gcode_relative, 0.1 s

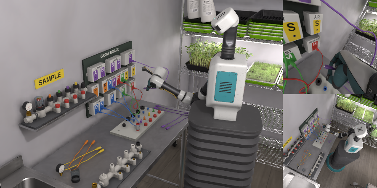R 497 -423 155, 42 2 -91, 10 -99 2, 0, tips 16 35 105, 19 56 107, 7 45 63, -10 43 56, -22 42 51. Base. Camera 24 1455 975, 24 -88 -40, -96 -26 0

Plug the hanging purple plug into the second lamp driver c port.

G91 G1 X4.6 Y10.7 Z22.5 A0.1 B-1.8 C-3.9 S0.0
